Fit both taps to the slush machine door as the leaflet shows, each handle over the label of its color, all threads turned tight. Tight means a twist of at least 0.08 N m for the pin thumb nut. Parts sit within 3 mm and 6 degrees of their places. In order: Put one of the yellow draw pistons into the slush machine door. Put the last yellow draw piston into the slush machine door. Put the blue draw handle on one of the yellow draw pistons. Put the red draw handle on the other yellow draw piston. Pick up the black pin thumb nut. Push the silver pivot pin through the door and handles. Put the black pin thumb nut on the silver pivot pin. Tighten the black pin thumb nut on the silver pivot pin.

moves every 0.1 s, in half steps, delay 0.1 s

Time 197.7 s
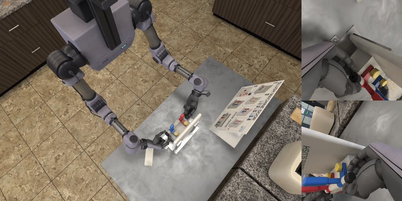C565 R505761311569501572565543437028t515525624i522568625m505568625r489540565l473537559e404727352 L538762344430500428486402514028t516475625i522431625m505432626r489460565l473463559e500725434

R500500500443502440500t500505500i500496500m500496500 L500500498558502558500t499493500i500505500m500505500
R500502500441500439500i500495500 L500500500559502561500m500506500
R500498498450500450500t500505500i500495500m500496501 L500498502550502552500t500493500i499505500m500506500
R500496496474502472500t500500499i500495500m500496501 L498498500528504530500t501498499i499505500m500506500
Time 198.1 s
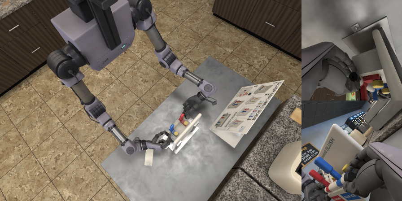C565 R505761311570500571570477432021t515528625i522564625m505564625r489540566l473537559e406725340 L538762344431500428533411468020t514471625i522436625m505436626r489460566l473463559e514717417

R498500500494502492500t500500499i500495500m500495500 Li499505500m500502499
Ri500495500m500497500 Lt501491498i500502499m500504498
Rt500503499i500499499 Lt501484496i500502498m500504497r500500498l500499498
R500500500500498500500t500510498i500498499m500497498r500500499l500500499 L500500500500500500500t501482496i500503499m500505498r500500497l500500497
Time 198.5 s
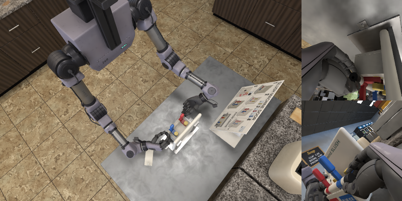C565 R505761311571500571568473432020t515526624i522561626m505561626r489540566l473537559e407725339 L538762344430500429536414465018t515471625i522438626m505438626r489460566l473463559e515715415

R500502502502498502500t501515497i500496498m500494497r500500497l500500497 L500500502498500498500t501486496m500507497
R500502502520498520500t501516496i499494498m500493497 L500502502480500480500i500505499r500500497l500500498
R500502502542498544500i499493498r500500497 L500502500456500456500r500500497l500500498
R500502502556500558500m500493497r500500497l500500498 L498502502444500444500
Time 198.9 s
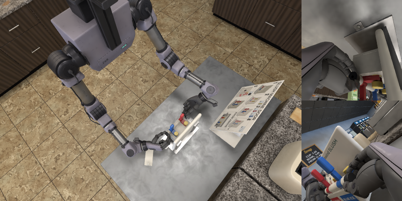C565 R505761311569500572571488431018t515529624i522561625m505561625r489540563l473537557e405725340 L538762344429500429525407474017t514469625i522437626m505437626r489460562l473462556e513717417

R500500500557502560500l500500498 L500500502442498442500t501484495i500505498m500508497r500500497l500500498
R500500500557502560500r500500497l500500498 L500500502440498441500t501482495i500506498l500499498
R500500502563502567500r500501497l500501498 L500500502435500435500r500499497l500499498
R502502500569500573500 L500500500429500429500m500508497l500499498
